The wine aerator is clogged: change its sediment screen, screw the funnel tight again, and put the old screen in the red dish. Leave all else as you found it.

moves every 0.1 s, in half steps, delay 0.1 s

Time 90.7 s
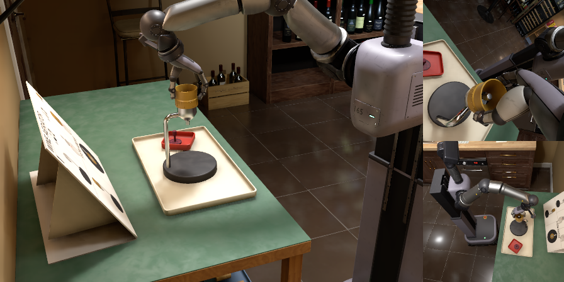C527 R481612536488599493586514549059t513505604i518577605m503576606r490570602e539553538

R500496500500348500500t500496500i500504500m500503500
R502496500502342500500t500501500i500498500m500497499
R502496498502338500500t500502500i500495500m500495500e571440529
R502496498502338500500i500495500
R502496498502338500500t500501500
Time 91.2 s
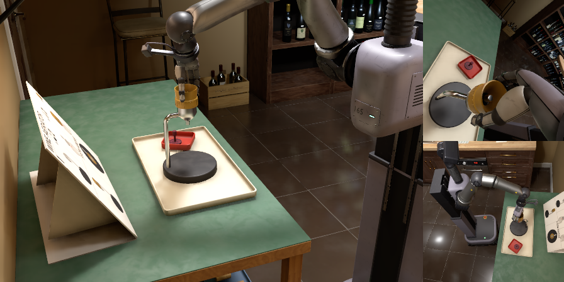C527 R481612537500599486500514599066t513500604i518579605m503579605r490578602e551543537

R502496496500338500500e547450596
R502498496500338500500
R503498494500354502500
R503498494500378502500e501490621
R503498494500400502500
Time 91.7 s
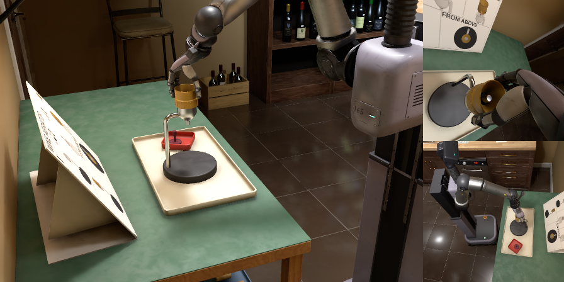C527 R482612537513599493412514546064t513501604i518577605m503578606r490578602e560534556

R503500494500412500500e497504574
R502500496500414500500e510498521
R502498498500412500500e515494494
R502496498500408502500e506496497
R500496498500400502500e489508527
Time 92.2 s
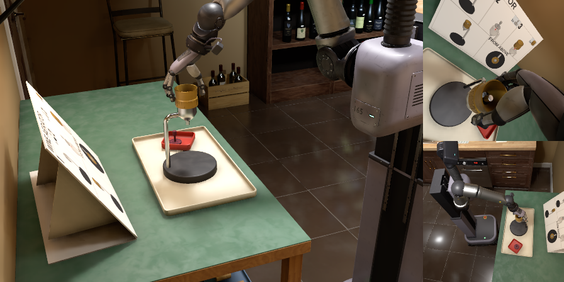C527 R483612536515599502402515485064t513501604i518577605m503578606r490578602e560533568

R500496500500382502500e463526572
R500498500500362500500
R502498500500348500500
R502500500498342502500e409592602
R502498502498340502500
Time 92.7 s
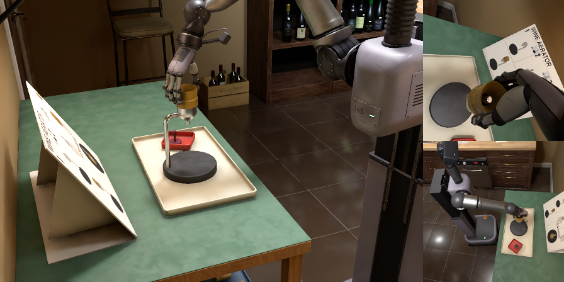C527 R482612536508599513450515415064t513501604i518577605m503578606r490578602e552540582

R502498502498340502500
R502498502498338500500
R502498502500338500500
R502498502500338500500
R504498500500338500500
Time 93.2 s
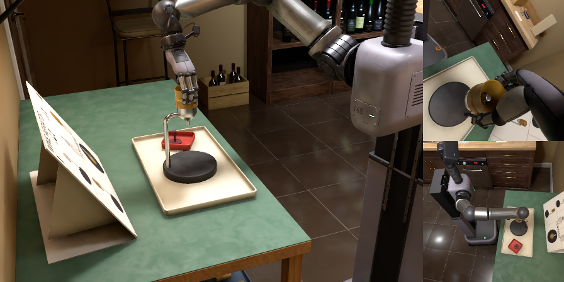C527 R482612537492599512555515418064t513501604i518577605m503578606r490578602e535556586

R504498500500340498500
R504498500500340498500
R502498500500340498500
R502498498500354498500
R502498498500398498500
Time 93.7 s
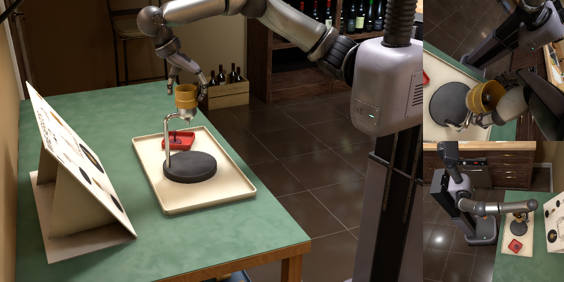C527 R481612537485599498598515513064t513501604i518577605m503578606r490578602e527561572

hold
R502498500500480500500
R502498500
hold
Rt500503500i500498500m500499500r500498500
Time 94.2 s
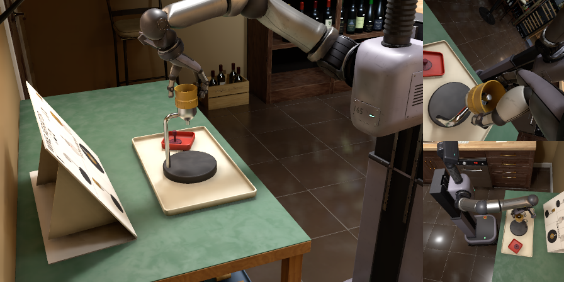C527 R481612537488599493588514545064t513501604i518577605m503578606r490578602e527561569

Rt500506500i500495500m500495500r500495500
R502498498502502500500i500495500
R502498498502504500500t499506500i500499500m500495500r500495500
R502498498500506500500t499505500m500500499r500495500
R502498498500516500500t500501500r500495500
R502498498500532500500t501511499i499492500m500496499r500497500
